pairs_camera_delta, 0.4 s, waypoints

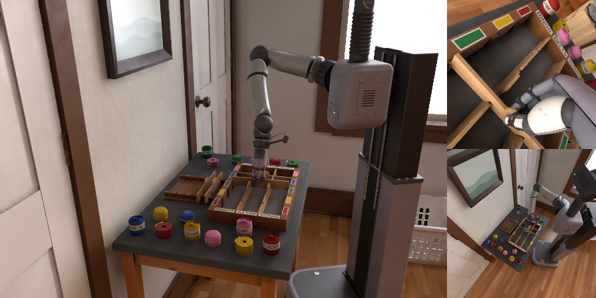R 143 110 1416, 6 83 56, -28 55 -79, 0, tips 14 31 105, 18 43 102, 4 45 104, -10 44 102. Base. Camera 679, -2 -93 -36

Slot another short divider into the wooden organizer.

position x=+3 y=+6 z=+2 rotation rx=+0.6 ry=-1.2 rz=+3.1 grip=-1 thumb thumb_x=+1 thumb_y=+17 thumb_z=-7 index index_x=-1 index_y=-12 index_z=-7 middle middle_x=+0 middle_y=-2 middle_z=-1 ring ring_x=+0 ring_y=-1 ring_z=-1 | base forward=+0 left=+0 turn_left=+0.0
